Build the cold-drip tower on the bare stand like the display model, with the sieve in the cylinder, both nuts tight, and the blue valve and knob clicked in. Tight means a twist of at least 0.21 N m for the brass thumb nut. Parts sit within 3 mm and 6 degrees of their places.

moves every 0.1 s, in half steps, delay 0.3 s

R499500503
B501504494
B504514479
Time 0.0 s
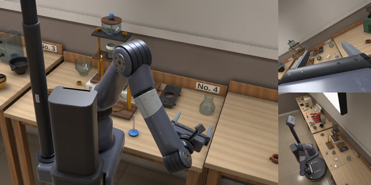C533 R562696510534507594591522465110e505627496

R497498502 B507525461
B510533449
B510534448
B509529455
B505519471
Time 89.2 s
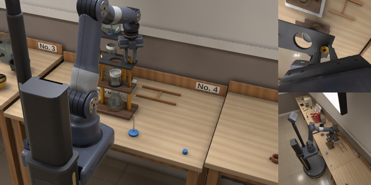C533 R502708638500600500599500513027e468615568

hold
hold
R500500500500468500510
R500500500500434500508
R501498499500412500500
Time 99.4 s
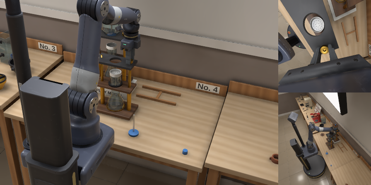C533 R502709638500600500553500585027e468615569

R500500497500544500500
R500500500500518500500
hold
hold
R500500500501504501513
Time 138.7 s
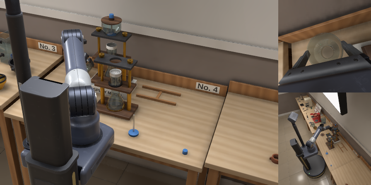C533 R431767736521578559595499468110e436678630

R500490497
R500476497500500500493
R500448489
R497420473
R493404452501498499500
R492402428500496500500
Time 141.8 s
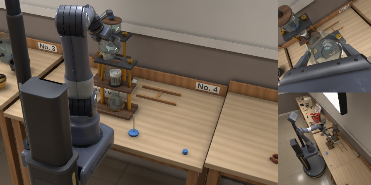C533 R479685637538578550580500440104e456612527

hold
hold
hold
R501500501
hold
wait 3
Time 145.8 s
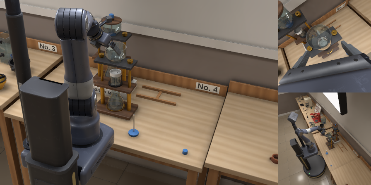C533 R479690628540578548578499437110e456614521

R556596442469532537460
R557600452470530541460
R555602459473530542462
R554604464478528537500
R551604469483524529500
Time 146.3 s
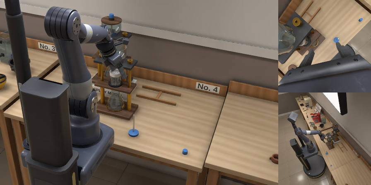C533 R492710607529594521559500419072e449613526

R545600475491520517500
R537590479497516506500
R525568485499510499500
R513548491500506497500
R506526495
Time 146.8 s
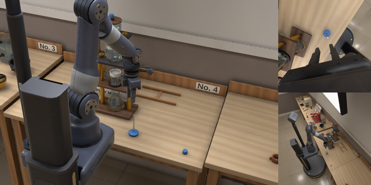C533 R505738597500600500538500408034e470613559

R503510497
R500502500
hold
hold
hold
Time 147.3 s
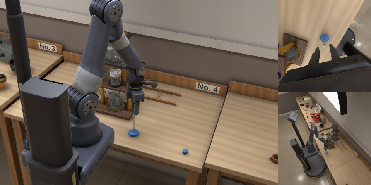C533 R509750595500600500533499406034e480617567

R499512499500502500500
R499526499
R499544499
R499556499
R500556500
R500550500
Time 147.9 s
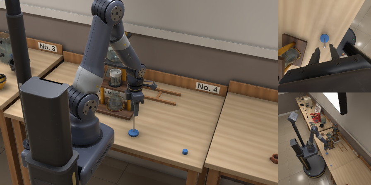C533 R509753595500600499533499405034e482618570

R500548500
R500546500
R500542500
R499534499
R500520497
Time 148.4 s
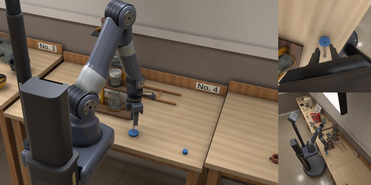C533 R508767595500600499533499405034e493627581

R501508499
R500502500
hold
hold
hold
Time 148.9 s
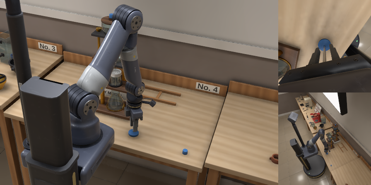C533 R509775595500600500533499405034e499633586

R500500500500500500466
hold
hold
R500498497
hold
hold
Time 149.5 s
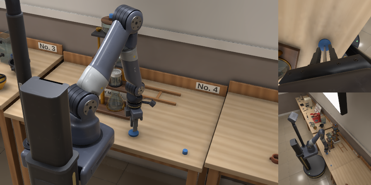C533 R508775595500600500533499405023e499633586

R500492500
R500478500
R497450503500498500500
R490420507500494500500
R483396514500492500500
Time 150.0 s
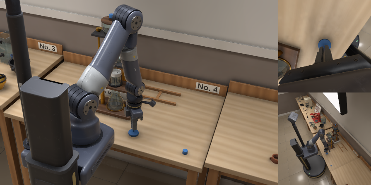C533 R509775595500600500533499405007e498632586

R478386518501490501500
R474380522501488501500
R471380525499486501500
R468378527499484501500
R469382529500484500500
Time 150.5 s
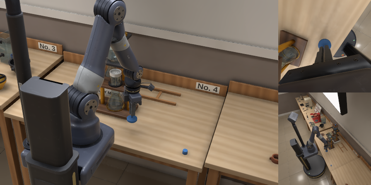C533 R505753598501600500538500407007e480618570

R466380531501484501500
R466380534500482503500
R468384536499482501500
R466386540500482500500
R465386544500482500500
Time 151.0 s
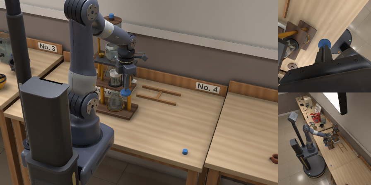C533 R497720605501600500550499414007e459611549

R466390551500482503500
R467398561500482503500
R469408575500480500500
R475432587500482500500
R486468593500486503500
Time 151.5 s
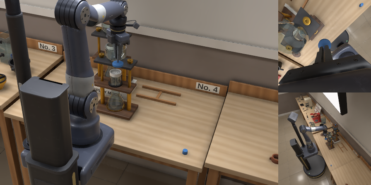C533 R488689616501600500564499423007e455611541

R497498585501492501500
R502518561500496500500
R506520536
R504514516
R503506503
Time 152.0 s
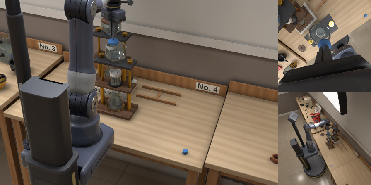C533 R482675638500600499574499433007e460611557

hold
hold
hold
hold
hold
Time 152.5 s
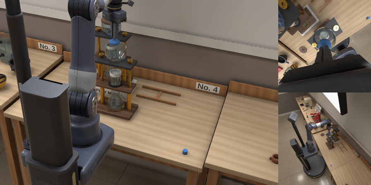C533 R483678643501600499575499433007e461612562

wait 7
R506506503503500500500
R511516506
R510536505
R504552502
R501560499
R501562499
R501562499
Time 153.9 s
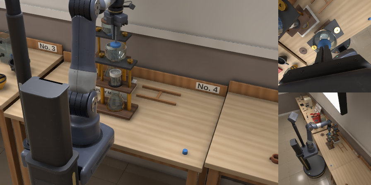C533 R484684644500600500575500434007e461613563

R501560499
R500552497
R500540497
R499530499
R500524500
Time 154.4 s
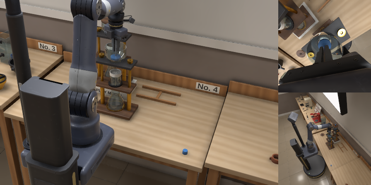C533 R484700644500600500575500434007e462614567

R501522499
R501528499
R501530499
R500532497
hold
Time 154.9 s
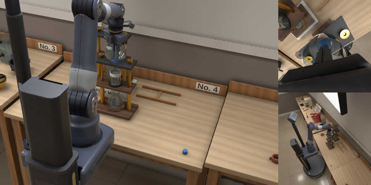C533 R484706644501600501575500434007e463614569

R500530497
R501500501
hold
hold
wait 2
R500496497
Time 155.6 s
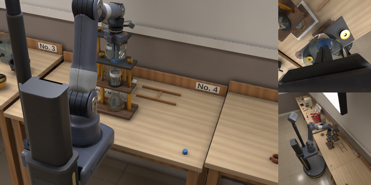C533 R484706645501600500575500434007e463615569

R500492497
R500490497500500500500
R501490499
hold
hold
hold
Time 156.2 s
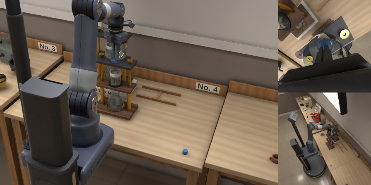C533 R484705644501600500575500434007e463614569

R500504497
R500508497
R500508497
hold
hold
R500502500499500501516
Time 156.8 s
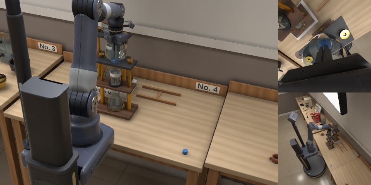C533 R484706644501600500575499434007e463614569

hold
hold
hold
R501498499
R500486497
R500468497
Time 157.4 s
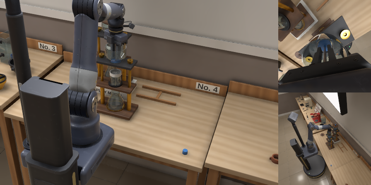C533 R484706644500600499575499434023e463614570

R501444499
R501426499
R501420499
R497424500
R480438502500494500500
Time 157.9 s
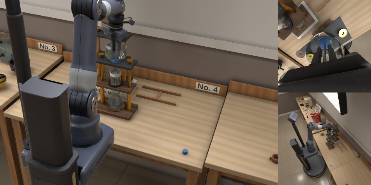C533 R484699644500600499575499434023e463614567

R459452506501488499500
R425470510504480496500
R398488516506474495531
R386510519509472492500
R386530522513472491500
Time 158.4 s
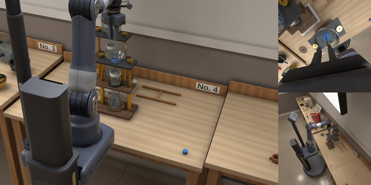C533 R480681645501600500578499437023e460613563

R390546520516474491500
R396560521519476491500
R402572521520478492500
R407578521520480492500
R413584518520482495500
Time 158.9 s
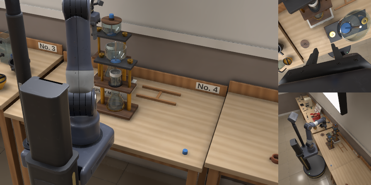C533 R451685651508599511591497458050e454612561

R416590518521484496500
R422594519521486496500
R424598519521488496500
R429600517521490496500
R433602519521490499500
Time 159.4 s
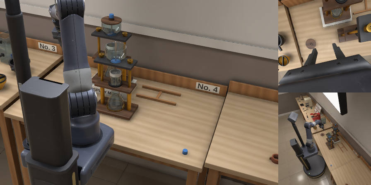C533 R425707656512595530597496474054e447614568

R437604518521490499500
R441606516521492499500
R444610517520494501500
R449610515516494502500
R456608514510494502500
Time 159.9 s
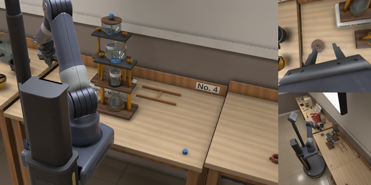C533 R406734662511587549599497484054e432623582

R464600514507494502500
R478576512
R491550508
R498526504
R501512501
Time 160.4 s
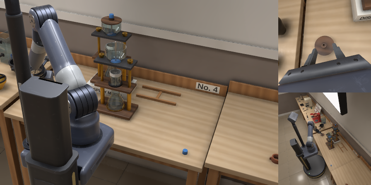C533 R392763666507580559599499489054e414641598

R501504501
hold
hold
hold
R503506506
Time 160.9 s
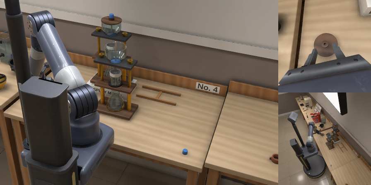C533 R391770667507580560599499490054e411648602

R504514513
R505528523
R505536528
R505534526
R504522519503500500500
R501512510
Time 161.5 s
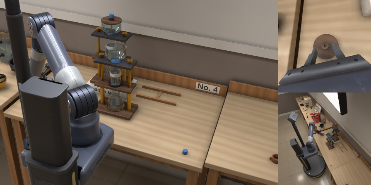C533 R391774670507580560599499490054e410651605

R501504504
hold
hold
hold
R500498497500500500471
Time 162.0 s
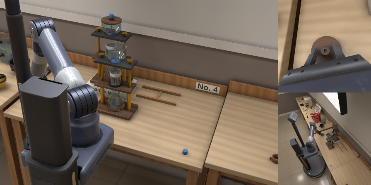C533 R391780675507579561599499490054e410657609

hold
hold
hold
hold
R501500499500500500492
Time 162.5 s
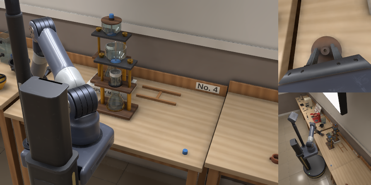C533 R391780675507579560599499490039e410657609

R501492499
R501478499
R509456497500500500504
R520432492500502500500
R533410488500506500500
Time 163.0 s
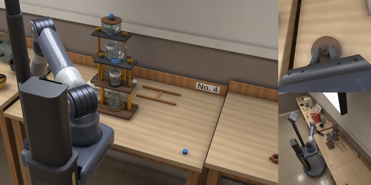C533 R391779675507579560599499490029e410657608

R543398484500508500500
R552394482500508500500
R556392481500508500500
R560390479500510500500
R560392479500510500500
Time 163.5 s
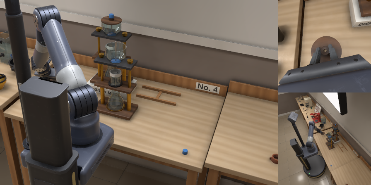C533 R399757672509579560599499486029e418641601

R560396479500510500500
R563398479500512500500
R566396477500514500500
R566398477500514500500
R569400477499514499500
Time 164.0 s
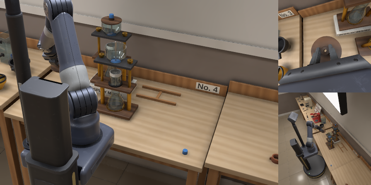C533 R415729667514579559597500477029e434622583

R572402477499514499500
R573402476501516499500
R576406476501518499500
R580410474500520500500
R584414473500520500500
